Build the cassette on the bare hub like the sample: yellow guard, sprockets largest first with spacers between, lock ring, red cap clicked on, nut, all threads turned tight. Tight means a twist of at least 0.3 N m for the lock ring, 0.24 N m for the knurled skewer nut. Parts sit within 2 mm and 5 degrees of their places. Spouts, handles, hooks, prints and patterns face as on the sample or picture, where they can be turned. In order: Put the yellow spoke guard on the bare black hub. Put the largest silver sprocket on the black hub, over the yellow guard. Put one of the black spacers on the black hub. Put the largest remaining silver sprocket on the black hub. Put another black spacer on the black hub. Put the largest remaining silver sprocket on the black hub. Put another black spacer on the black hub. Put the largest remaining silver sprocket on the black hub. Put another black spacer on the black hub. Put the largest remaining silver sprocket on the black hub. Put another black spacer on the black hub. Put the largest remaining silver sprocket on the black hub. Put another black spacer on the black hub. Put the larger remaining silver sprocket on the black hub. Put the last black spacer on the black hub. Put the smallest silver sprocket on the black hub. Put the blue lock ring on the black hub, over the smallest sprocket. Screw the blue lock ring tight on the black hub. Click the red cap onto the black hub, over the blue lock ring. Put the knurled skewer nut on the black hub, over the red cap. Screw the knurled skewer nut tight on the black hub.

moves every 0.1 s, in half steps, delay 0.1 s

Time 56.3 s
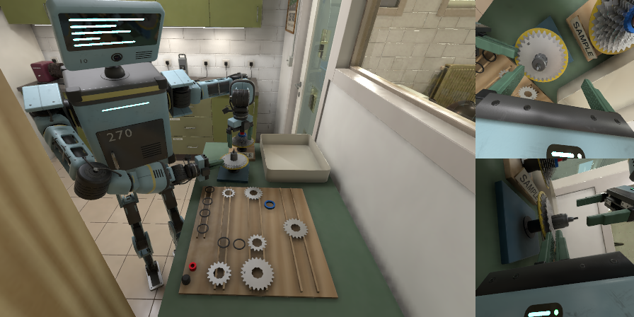C533 R482649468585505552504400503006e382617393 L504630483500600500576500565110e502582560

R456460460500498498500e467460448
R462424466502496494511
R487394481504492492500
R510376493503490490506
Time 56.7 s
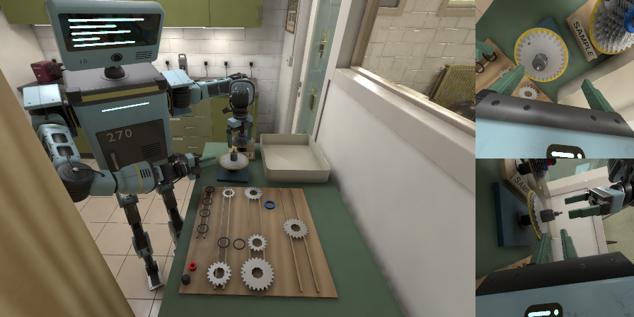C533 R474638460585503553502400502023e375610383 L504630483500600500576500565110e502582560

R520368499501490488500e503442488
R520370497499490486500e505444490
R520372495495492486500e506448494
R522374493491494486500e506452496
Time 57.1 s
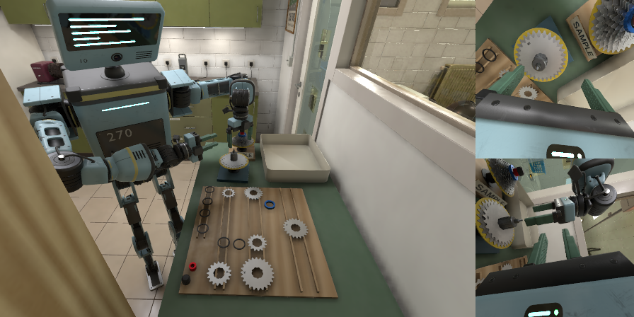C533 R479608459580495560492400502030e376595379 L504631483500600500576500565110e502582559

R524368495487494487500e508438502
R524376495487496489500 L500498498500502500488
R526372499485500487500 L493486482500506500500
R528376501483502487500 L486476463500512500460
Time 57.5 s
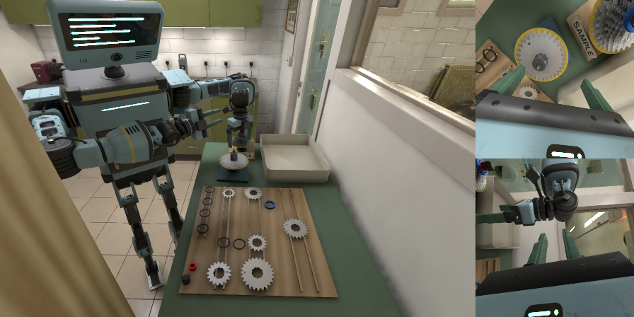C533 R484580458578494562482402512030e378582380 L503629482500600500577500563098e503582558

R530374504481504487500 L474480427500522500464
R532380506479506489500 L459494400500534500470e550524387
R533378514477508489500 L434500397500542500500
R533378518479510489500 L419504410500544500500
